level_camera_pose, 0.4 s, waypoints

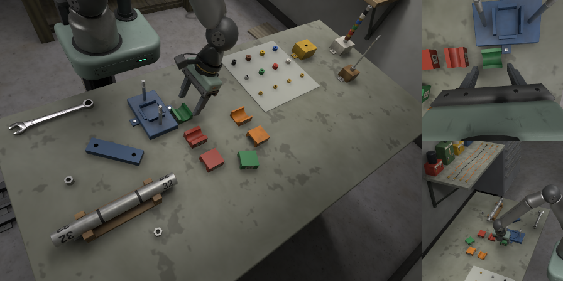R 34 583 500, -24 96 -17, -58 0 82, 66. Camera 631, 14 83 54, 99 -17 0
R509646375476596483442500582066

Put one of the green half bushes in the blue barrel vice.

R507652373476596483443500582066
